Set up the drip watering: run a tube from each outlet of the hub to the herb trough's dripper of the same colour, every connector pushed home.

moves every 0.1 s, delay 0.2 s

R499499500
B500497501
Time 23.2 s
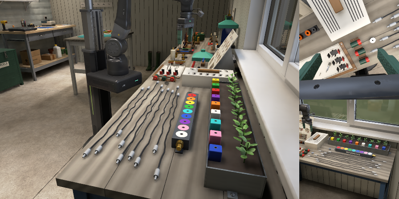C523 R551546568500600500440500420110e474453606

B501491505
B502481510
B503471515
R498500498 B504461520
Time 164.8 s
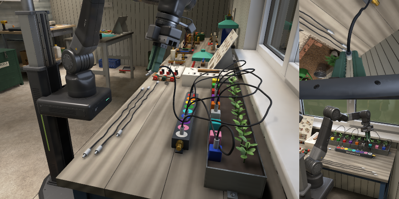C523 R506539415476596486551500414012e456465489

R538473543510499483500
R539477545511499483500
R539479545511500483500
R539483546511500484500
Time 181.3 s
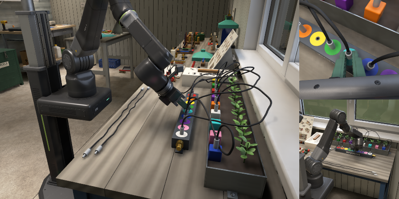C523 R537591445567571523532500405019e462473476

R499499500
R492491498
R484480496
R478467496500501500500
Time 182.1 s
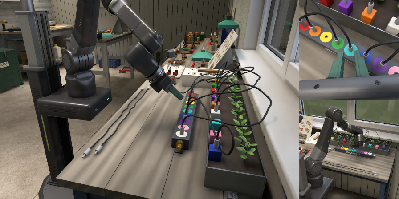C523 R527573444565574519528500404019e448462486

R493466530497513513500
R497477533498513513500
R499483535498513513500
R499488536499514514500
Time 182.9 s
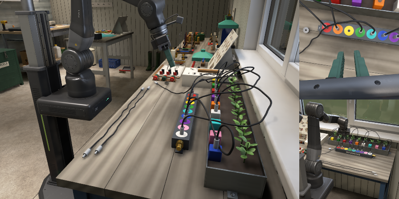C523 R523553472532595496488500401019e434453513

R500501546506520521500
R499503546508521521500
R497506545509521520500
R496508545511521519500
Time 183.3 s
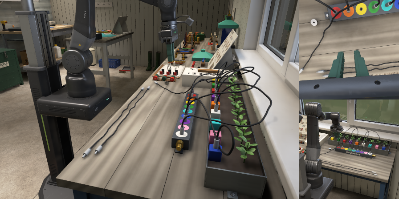C523 R524553491501600499460500408019e443455517

R495510545513521519500
R494513546515522518500
R493517548516522516500
R491522550517521515500
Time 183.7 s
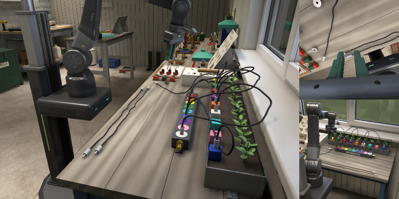C523 R522557511477595519434499425019e455459518

R490527551518521514500
R489534549518520512500
R489539544516518509500
R491540535513514506500
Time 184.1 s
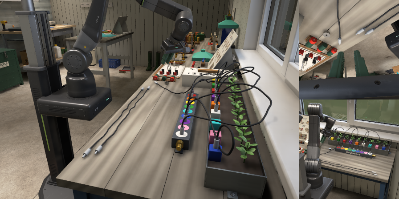C523 R519569532469582549415499447019e465464519

R492538526510510504500
R494534517506506502500
R495527510503503500500
R497515505
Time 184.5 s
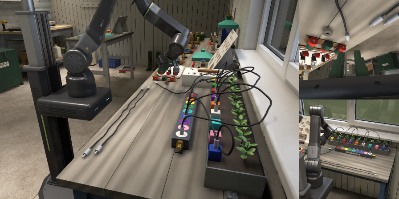C523 R516585544472571564408499460019e475470519

hold
hold
hold
hold
hold
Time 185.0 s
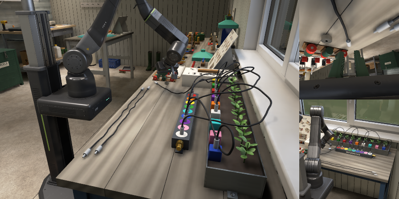C523 R516589545473571565408500461019e477472520

R499500499
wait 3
R496503506
R494508513500499500500
R492512518500497500500
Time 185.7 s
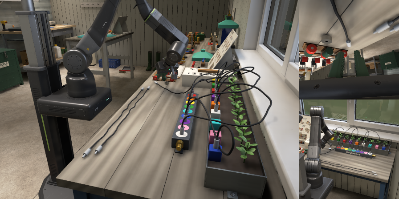C523 R515590546473571565408500461019e477472520

R491515519500496500500
R491516518
R492516516
R494515511
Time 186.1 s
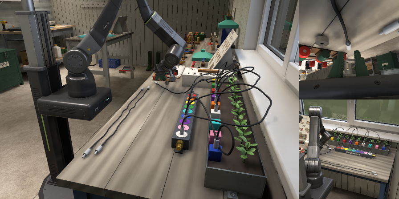C523 R512596554470571564409500458019e481475525

R495513507
R497509504
R498505501
hold
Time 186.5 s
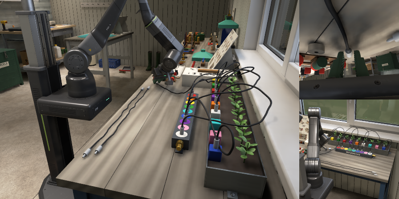C523 R510602557470571564409500458019e484477527

R499500499
R499500499500499500481
hold
R499500499500500500500
hold
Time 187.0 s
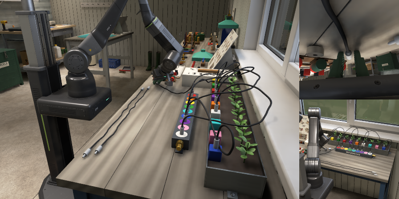C523 R510602557469571564410500457019e484478527

hold
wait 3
R501488497
R502475493
R504463486499500499500
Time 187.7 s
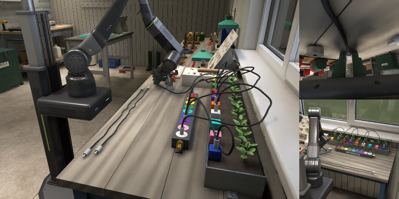C523 R510602557469570564410500457012e483477527

R507457479498500499500
R509451472496500498500
R511449466494501497500
R512450462492501496500
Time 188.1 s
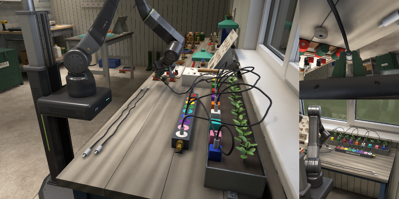C523 R513586550471572562410500457012e471468522

R513452459491501496500
R513454458489502495500
R514456456488502494500
R514458454486502494500
